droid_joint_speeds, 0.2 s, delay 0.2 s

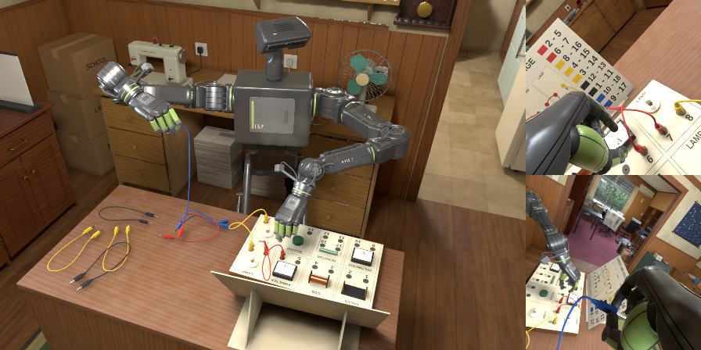R joints 117 64 -84 82 137 -77 -26, 467 -261 1223, 3 38 -93, 52 79 34, 0, tips 18 36 106, 18 57 108, 6 45 63, -10 43 56, -22 41 51. L joints 91 38 -97 106 59 -53 49, 523 66 914, 5 -3 -100, -86 51 -6, 12, tips 15 -28 125, 15 -66 126, 6 -44 74, -10 -40 66, -21 -39 60. Torso joints 378. Base. Camera 1494 65 1827, -81 -6 -58, -8 100 1

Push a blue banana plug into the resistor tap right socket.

[0.00, 0.00, 0.00, 0.00, 0.00, 0.00, 0.00, 1.00, 0.000, 0.000, 0.000, 0.000, 0.000, 0.000, 0.000, 0.000, 0.000, 0.000, 0.000, 0.000, 0.000, 0.000, 0.000, 0.00, 0.00, 0.00, 0.00, 0.00, 0.00, 0.00, 0.88, 0.000, 0.000, 0.000, 0.000, 0.000, 0.000, 0.000, 0.000, 0.000, 0.000, 0.000, 0.000, 0.000, 0.000, 0.000, 0.000, 0.000, 0.000, 0.00]
